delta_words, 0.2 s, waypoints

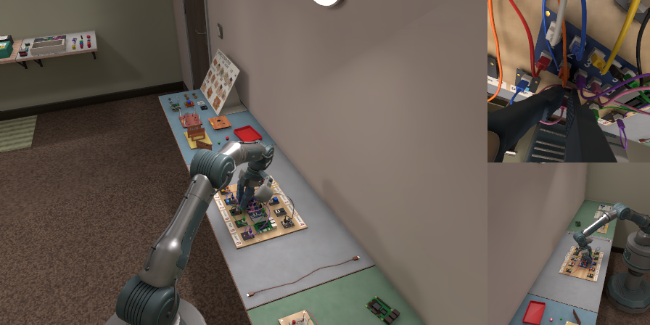R -35 1024 1116, -34 90 -27, 55 -4 -84, 9. Base. Camera 1063, -2 58 81, 100 3 0

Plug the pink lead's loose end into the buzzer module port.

R left 2 down 9 near 1 tipnear 2 tipright 1 close 4 B500500500
